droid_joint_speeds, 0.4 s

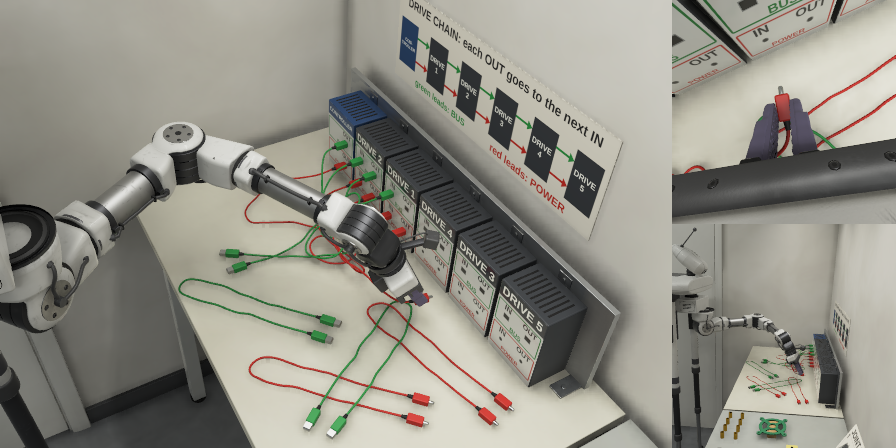R joints -41 92 93 101 -66 -68 -57, 858 -98 73, 50 -8 -86, -14 -99 1, 14. Torso joints 618. Base. Camera 337 -820 1053, 32 66 -68, 90 -43 1

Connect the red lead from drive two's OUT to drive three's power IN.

[0.26, -0.05, 0.04, -0.39, 0.08, -0.06, -0.20, 1.00, -0.007, 0.000, 0.000, 0.000]
